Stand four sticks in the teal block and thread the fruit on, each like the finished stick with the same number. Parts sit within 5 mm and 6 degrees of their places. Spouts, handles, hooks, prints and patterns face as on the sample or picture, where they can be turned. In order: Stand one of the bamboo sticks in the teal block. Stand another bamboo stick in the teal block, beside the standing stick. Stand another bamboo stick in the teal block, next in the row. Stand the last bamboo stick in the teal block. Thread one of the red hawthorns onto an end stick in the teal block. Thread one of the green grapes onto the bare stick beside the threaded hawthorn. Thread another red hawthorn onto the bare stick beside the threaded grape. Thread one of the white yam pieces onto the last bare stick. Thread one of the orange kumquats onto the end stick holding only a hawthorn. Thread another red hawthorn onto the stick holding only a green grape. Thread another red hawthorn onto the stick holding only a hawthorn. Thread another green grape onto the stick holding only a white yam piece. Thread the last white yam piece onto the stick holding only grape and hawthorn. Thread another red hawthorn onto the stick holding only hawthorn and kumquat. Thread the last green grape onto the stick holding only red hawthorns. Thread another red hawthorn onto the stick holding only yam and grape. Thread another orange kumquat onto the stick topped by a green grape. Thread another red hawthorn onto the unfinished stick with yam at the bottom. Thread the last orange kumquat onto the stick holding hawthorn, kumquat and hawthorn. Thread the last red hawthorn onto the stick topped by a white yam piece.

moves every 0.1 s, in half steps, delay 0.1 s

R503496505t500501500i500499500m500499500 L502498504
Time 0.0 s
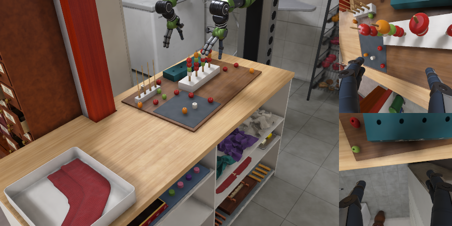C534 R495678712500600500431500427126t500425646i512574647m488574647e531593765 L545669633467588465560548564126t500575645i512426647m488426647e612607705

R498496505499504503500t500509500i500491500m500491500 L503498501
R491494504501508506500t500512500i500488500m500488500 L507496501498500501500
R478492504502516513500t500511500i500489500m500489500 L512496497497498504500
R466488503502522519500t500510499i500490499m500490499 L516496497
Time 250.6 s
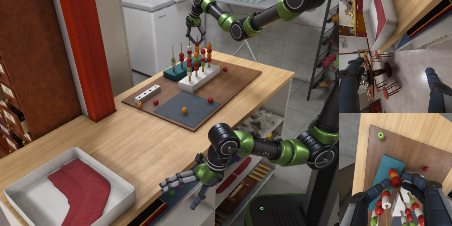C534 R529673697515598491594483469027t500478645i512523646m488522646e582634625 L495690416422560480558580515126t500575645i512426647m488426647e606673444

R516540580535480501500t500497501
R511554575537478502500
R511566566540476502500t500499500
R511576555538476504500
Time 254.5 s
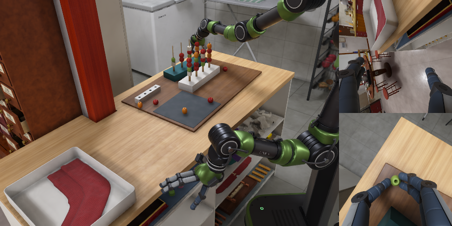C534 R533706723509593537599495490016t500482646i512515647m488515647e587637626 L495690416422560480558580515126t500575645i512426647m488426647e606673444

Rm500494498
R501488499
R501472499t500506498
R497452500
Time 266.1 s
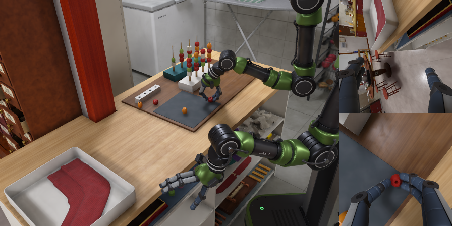C534 R536704584501598521600498503017t500483645i512517646m488518646e634674557 L495690415422560480558580515126t500575645i512426647m488426647e606673444

R458442537499500499500t500508497
R438432552
R423422559
R414414559
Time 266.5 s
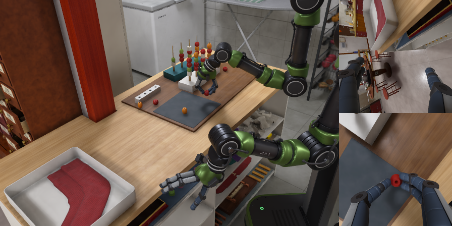C534 R531695589501598521600498503017t500483645i512517646m488518646e625675559 L495690415422560480558580515126t500575645i512426647m488426647e606673444

R410408555
R409404548
R413406552
R420408565
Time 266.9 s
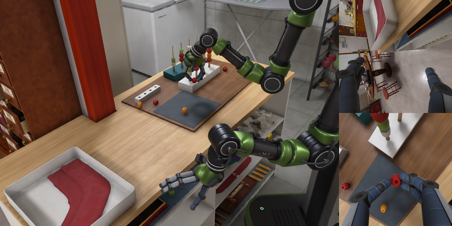C534 R514679599502598520600498503017t500483645i512517646m488518646e597671567 L495690415422560480558580515126t500575645i512426647m488426647e606673444

R433416583
R446424601
R458434615
R467442622500498503500
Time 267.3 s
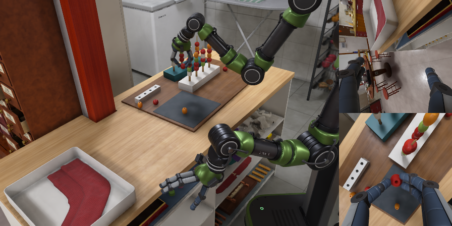C534 R503667610502598520600498503017t500483645i512517646m488518646e584665575 L495690415422560480558580515126t500575645i512426647m488426647e606673444

R472446626
R477450629
R483456629
R493464627
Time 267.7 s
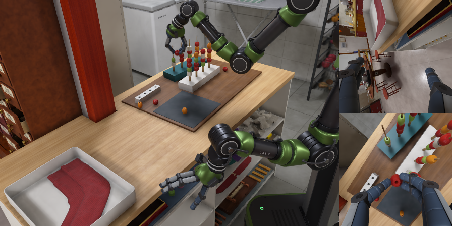C534 R498658631501598520600498504017t500483645i512517646m488518646e574656587 L495690415422560480558580515126t500575645i512426647m488426647e606673444

R500474612
R504482590
R505488561
hold
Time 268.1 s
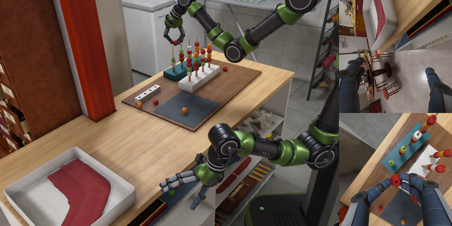C534 R496653653501598520600498504017t500483645i512517646m488518646e570647600 L495690416422560480558580515126t500575645i512426647m488426647e606673444

hold
R503498500
hold
hold
hold
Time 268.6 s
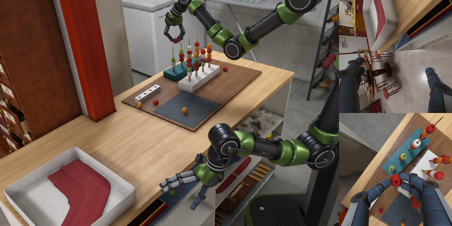C534 R497653655500598520600499504017t500483645i512517646m488518646e570647601 L495690416422560480558580515126t500575645i512426647m488426647e606673444

hold
R504496496
hold
hold
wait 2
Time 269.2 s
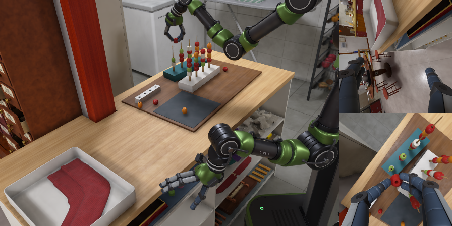C534 R497653655501598520600499504017t500483645i512517646m488518646e570647600 L495690416422560480558580515126t500575645i512426647m488426647e606673444

R496500501
R490500507
R482502513
R478504517
R479508516
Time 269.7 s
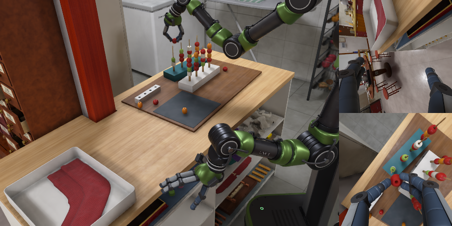C534 R494653657501598520600499504017t500483645i512517646m488518646e569645601 L495690416422560480558580515126t500575645i512426647m488426647e606673444

R485512513501500499500
R493514507
R497514503
R501514499
